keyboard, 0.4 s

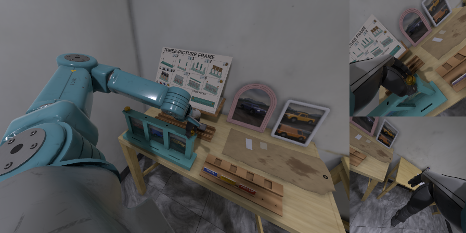R 468 321 -133, 0 100 0, 77 0 64, 96, tips 15 -12 123, 21 106 124, 4 106 125. L 67 409 402, 0 100 0, -49 0 -87, 33, tips 15 -23 124, 21 -70 125, 4 -71 125. Base. Head 51 39. Camera 604, 0 63 77, 100 0 0

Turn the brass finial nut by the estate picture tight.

L> f1 q46
